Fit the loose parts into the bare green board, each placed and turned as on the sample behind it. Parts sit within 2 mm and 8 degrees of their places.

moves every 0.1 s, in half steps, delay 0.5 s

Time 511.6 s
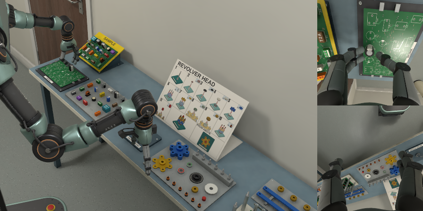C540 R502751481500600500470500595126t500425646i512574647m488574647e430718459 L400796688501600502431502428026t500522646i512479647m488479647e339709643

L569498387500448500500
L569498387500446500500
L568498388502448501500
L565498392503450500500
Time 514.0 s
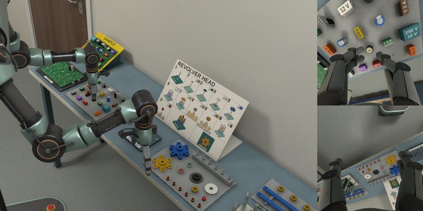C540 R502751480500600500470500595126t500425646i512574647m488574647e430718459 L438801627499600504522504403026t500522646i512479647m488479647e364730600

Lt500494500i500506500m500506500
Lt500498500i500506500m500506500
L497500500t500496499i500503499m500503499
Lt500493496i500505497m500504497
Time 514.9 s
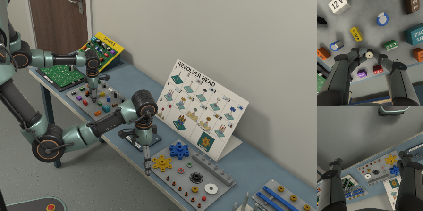C540 R502751480500600500470500595126t500425646i512574647m488574647e430718459 L438807628499600504522504403014t500517647i512486648m488485647e365730600

L470444547498538499500
L457456572498558499500
L443476594497574500500
L437490605499584502500
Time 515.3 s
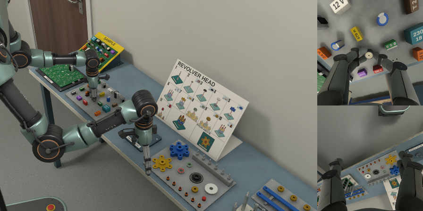C540 R502751481500600500470500595126t500425646i512574647m488574647e430718459 L438806628499600504522504403012t500515645i512485647m488485647e365730600

L434498610499588502500
L436498607497588500500
L434498610498590499500
L437500605500586500500
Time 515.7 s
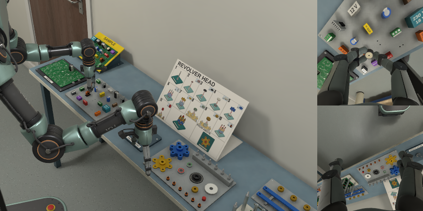C540 R502751480500600500470500595126t500425646i512574647m488574647e430718459 L432795639501600504491504400012t500515646i512485647m488485647e355728613

L439508599502580501500
L451518580500568500500
L463532560500552500500
L477538535500532500500
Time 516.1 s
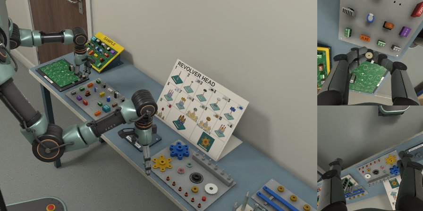C540 R502751481500600500470500595126t500425646i512574647m488574647e430718459 L420794659501600502440502420012t500515646i512485647m488485647e346722627

L490530513502514501500
L496516502502506501500
hold
L500500497
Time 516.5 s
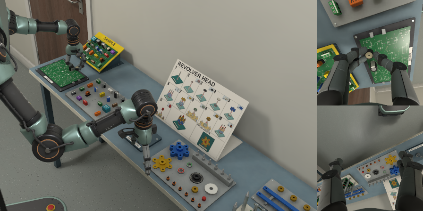C540 R502751481500600500470500595126t500425646i512574647m488574647e430718459 L408796679502600501407502463012t500515646i512485647m488485647e342713639

hold
hold
hold
hold
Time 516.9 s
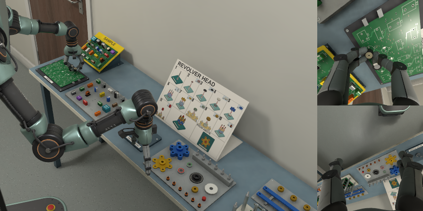C540 R502751481500600500470500595126t500425646i512574647m488574647e430718459 L405803684502600500403502477012t500515646i512485647m488485647e345714639

hold
L500498497
hold
Li500508497
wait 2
L497504498
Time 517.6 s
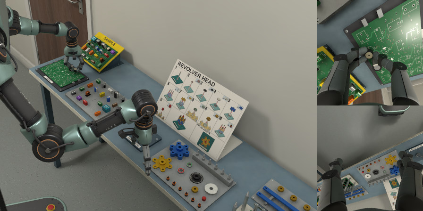C540 R502751481500600500470500595126t500425646i512574647m488574647e430718459 L405803684502600500403502478012t500515646i512485647m488485647e346714639

L497510498
L498510496
L501506496
L500502497
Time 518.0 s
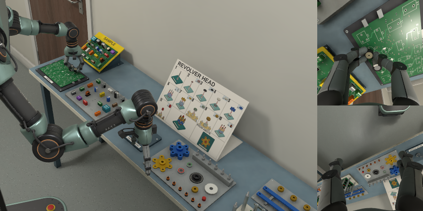C540 R502751481500600500470500595126t500425646i512574647m488574647e430718459 L405803684501600500403502478012t500515646i512486647m488485647e346714638

L499500502
hold
L496500502
L493500500
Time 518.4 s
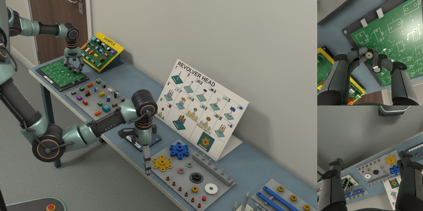C540 R502751481500600500470500595126t500425646i512574647m488574647e430718459 L405805683502600500403502478012t500515646i512486647m488485647e347715638

L494500498
L498502496
L500502497
L500502497
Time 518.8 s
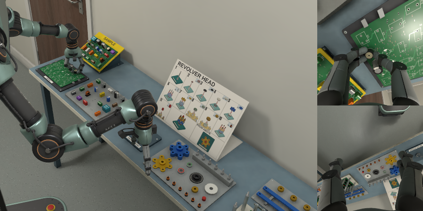C540 R502751481500600500470500595126t500425646i512574647m488574647e430718459 L406805684502600500403502478012t500515646i512486647m488485647e347715638

hold
hold
hold
Lt500496499i500504499m500504499
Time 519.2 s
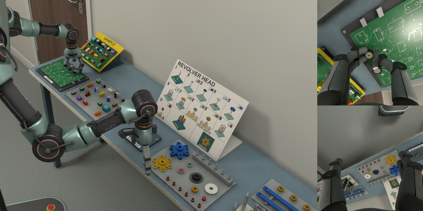C540 R502751481500600500470500595126t500425646i512574647m488574647e430718459 L405806684502600501403502478012t500515646i512486647m488485647e347715638

Lt500501500i500501500m500501500
Lt500501500i500498500m500498500
Lt500502500i500497500m500497500
Lt500503500i500496500m500496500
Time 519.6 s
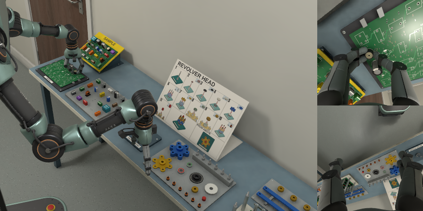C540 R502751481500600500470500595126t500425646i512574647m488574647e430718459 L405806683502600501403502478012t500515646i512486647m488485647e348715637

Lt500503500i500496500m500496500
Lm500498500
hold
hold
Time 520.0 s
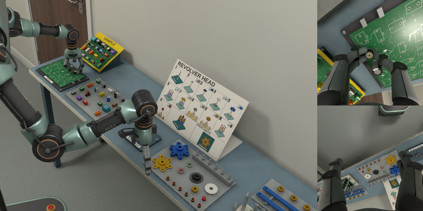C540 R502751481500600500470500595126t500425646i512574647m488574647e430718459 L405806683502600501403502478015t500517646i512485647m488485647e348715637

hold
L500492500
L498486499
L500470493500498500500t500502500i500499500m500498500
L501452481500494500500
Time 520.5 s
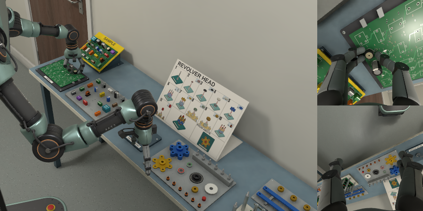C540 R502751481500600500470500595126t500425646i512574647m488574647e430718459 L405806683501600500403502478022t500520646i512480647m488480647e348715637

L509448457501488498500t500503500i500498500m500497500
L516464425501480498500
L524480396500472500500i500498500
L530490378498466499500
L533496368500464497500
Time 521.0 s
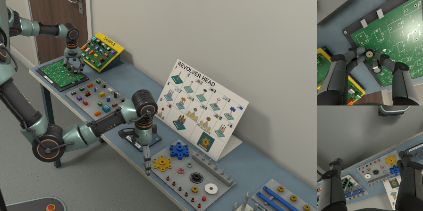C540 R502751481500600500470500595126t500425646i512574647m488574647e430718459 L405804683501600500403501477023t500521646i512480647m488480647e346714638

L533500368501464498500t500500499
L530500375501466498500
L527502386501470498500
L521508408498476499500
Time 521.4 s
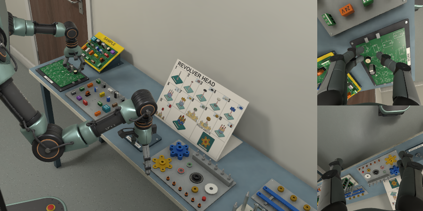C540 R502751481500600500470500595126t500425646i512574647m488574647e430718459 L409796669502600501407502465028t500523646i512478647m488478647e339716635

L514518441498484499500
L508524469500490500500
L502520491
L498510499
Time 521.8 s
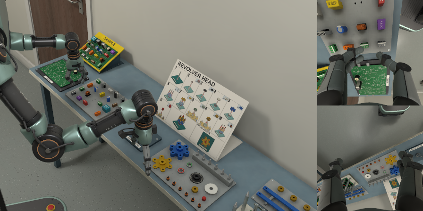C540 R502751481500600500470500595126t500425646i512574647m488574647e430718459 L416796643503600503419504442029t500523645i512477647m488477647e339725617

hold
L497500500
hold
hold
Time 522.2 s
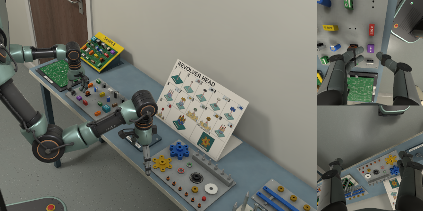C540 R502751480500600500470500595126t500425646i512574647m488574647e430718459 L420800628503600503427504432029t500523645i512477647m488477647e343730603

hold
hold
hold
L496500502
hold
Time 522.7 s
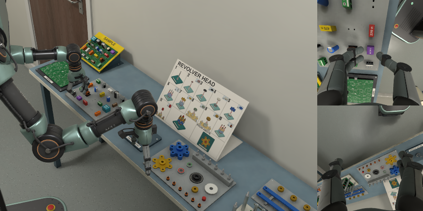C540 R502751480500600500470500595126t500425646i512574647m488574647e430718459 L420801629503600503427504432029t500523645i512477647m488477647e343730603

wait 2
L498508499
L498518499
L498524499
L500524500t500496500i500505499m500505499
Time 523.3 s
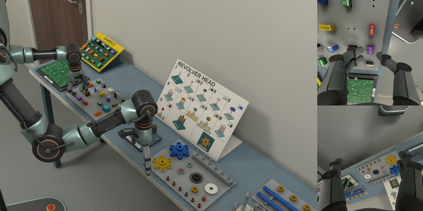C540 R502751480500600500470500595126t500425646i512574647m488574647e430718459 L419801629503600503427504432029t500523645i512477647m488477647e343730603

L498518499i500506499m500506499
L498512499t500496501i500506500m500505500
Lt500496500i500505500m500504500
Lt500495500i500505500m500504500
Lt500497500i500505500m500505500
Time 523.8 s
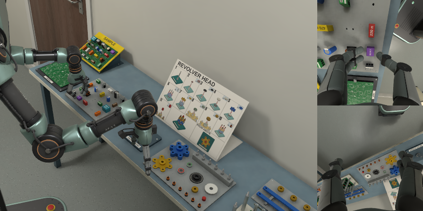C540 R502751480500600500470500595126t500425646i512574647m488574647e430718459 L419804629503600503427504432029t500523645i512477647m488477647e344730602

Lt500498499i500502499m500501499
L499498502t500495498i500504498m500503499
L497492500t500491496i500506497m500505497
L499480502m500506498
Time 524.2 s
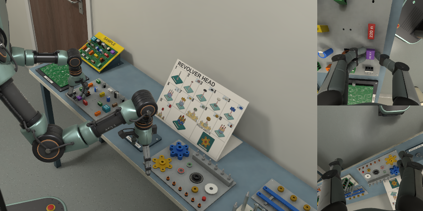C540 R502751480500600500470500595126t500425646i512574647m488574647e430718459 L419807629503600503427504432018t500519646i512484647m488483647e344730602

L496462509t500491497i500507498m500506498
L495448524
L489454552
L487466578
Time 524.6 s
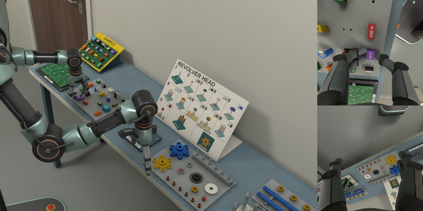C540 R502751480500600500470500595126t500425646i512574647m488574647e430718459 L420807629503600503427504432016t500518646i512485647m488484647e344730602

L484484600499500502500
L482494611
L482498616
L481500613
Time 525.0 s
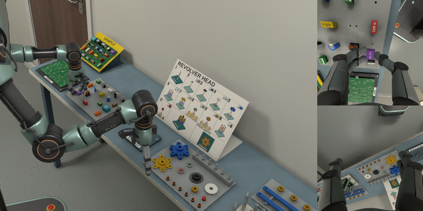C540 R502751480500600500470500595126t500425646i512574647m488574647e430718459 L419799632503600503427505432015t500517645i512485647m488484646e342729605

L482502601499500502500
L483508590
L489520562
L493530537
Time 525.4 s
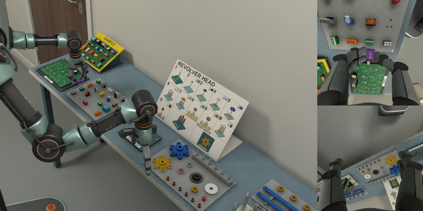C540 R502751481500600500470500595126t500425646i512574647m488574647e430718459 L416797653502600503427503432015t500517645i512485647m488484646e341724622

L495526514
L498514503
L498506499
hold
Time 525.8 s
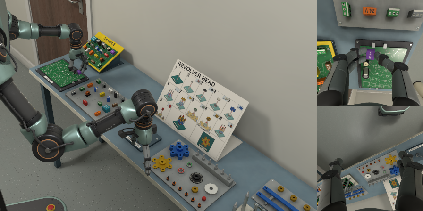C540 R502751481500600500470500595126t500425646i512574647m488574647e430718459 L413799675501600502427502432015t500517645i512485647m488484646e346717635

hold
hold
hold
hold
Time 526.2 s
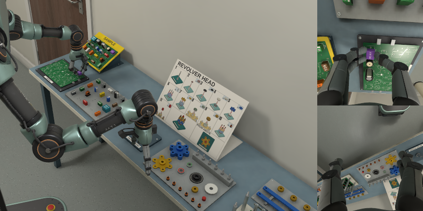C540 R502751481500600500470500595126t500425646i512574647m488574647e430718459 L412803677501600502427502432015t500517645i512485647m488484646e349717634

L498496496
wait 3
L498506499500498500500
L498512499500496500500
L501512498500496500500
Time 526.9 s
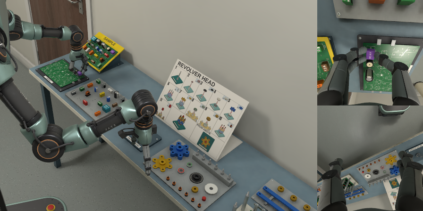C540 R502751481500600500470500595126t500425646i512574647m488574647e430718459 L412803676501600502427502432015t500517645i512485647m488484646e348717634

hold
L501502498
L499500502
L496500502
L494500501
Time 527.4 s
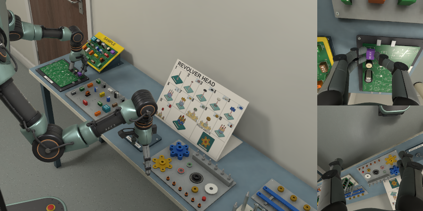C540 R502751481500600500470500595126t500425646i512574647m488574647e430718459 L412805676501600502428502431015t500517645i512485647m488484646e349718634

L495498496
L496498495
L498500496
L498504499
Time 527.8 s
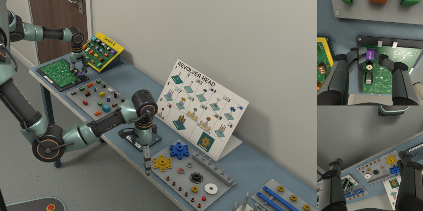C540 R502751481500600500470500595126t500425646i512574647m488574647e430718459 L413806676501600502429502430015t500517645i512485647m488484646e351718633

hold
hold
hold
L498498499t500496499i500504499m500503499
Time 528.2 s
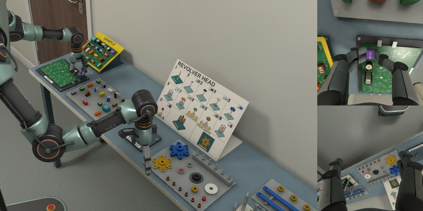C540 R502751481500600500470500595126t500425646i512574647m488574647e430718459 L412806676501600502428502430015t500517645i512485647m488484646e350718633

Lt500500499i500501500m500501500
Lt500501500i500498500m500498500
Lt500502500i500497500m500497500
Lt500503500i500496500m500496500
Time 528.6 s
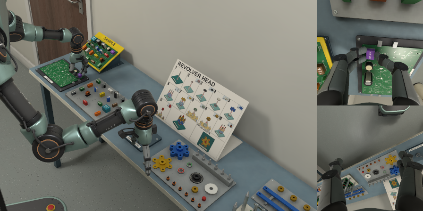C540 R502751481500600500470500595126t500425646i512574647m488574647e430718459 L412806676501600502429502430015t500517645i512485647m488484646e350718633

hold
Li500497500
hold
L498494499
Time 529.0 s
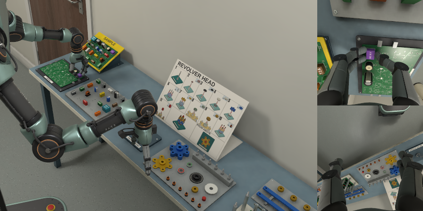C540 R502751481500600500470500595126t500425646i512574647m488574647e430718459 L412806677501600502429502430018t500519645i512483647m488483646e351718633

L498486499
L500472497i500501500m500501500
L502456491
L506456472t500498499i500503499
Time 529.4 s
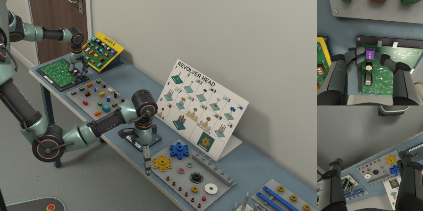C540 R502751481500600500470500595126t500425646i512574647m488574647e430718459 L412807676501600502429502430025t500522645i512480647m488479647e351718633

L511472448t500499500i500501500
L519486420
L526494400501502498500
L532498387
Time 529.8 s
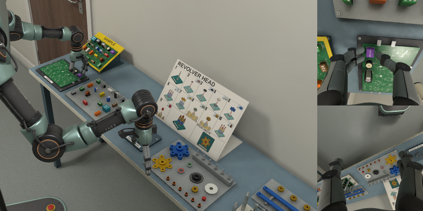C540 R502751481500600500470500595126t500425646i512574647m488574647e430718459 L413801676501600502428502430024t500522645i512480647m488480647e348717634

L532498382
L531498384
L531498381500502497500
L528498389
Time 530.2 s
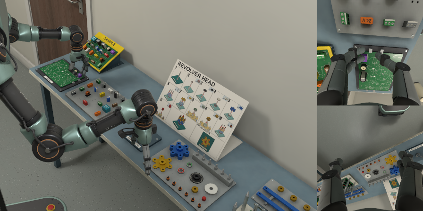C540 R502751481500600500470500595126t500425646i512574647m488574647e430718459 L416798661502600502428503431023t500521645i512481647m488480646e345721628

L525498399
L519502420
L514506448
L506510475
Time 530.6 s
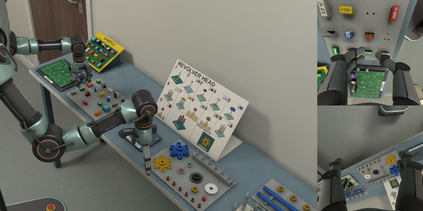C540 R502751481500600500470500595126t500425646i512574647m488574647e430718459 L423798640502600503428503431023t500521645i512481647m488480646e346727615

L502508491
L498506499
hold
hold
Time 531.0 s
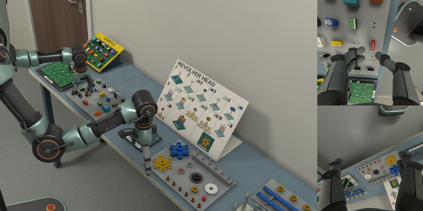C540 R502751480500600500470500595126t500425646i512574647m488574647e430718459 L428798621503600503427504431023t500521645i512481647m488480646e350731597

L497498500
hold
hold
hold
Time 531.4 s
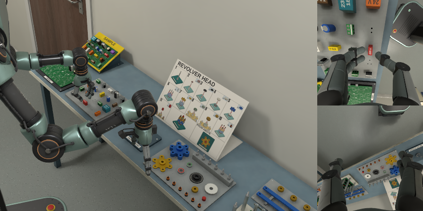C540 R502751481500600500470500595126t500425646i512574647m488574647e430718459 L428800619503600503427504431023t500521645i512481647m488480646e351731593

hold
L498500503
hold
L497498500
hold
L498500499
L498508499
L498518499501502498500
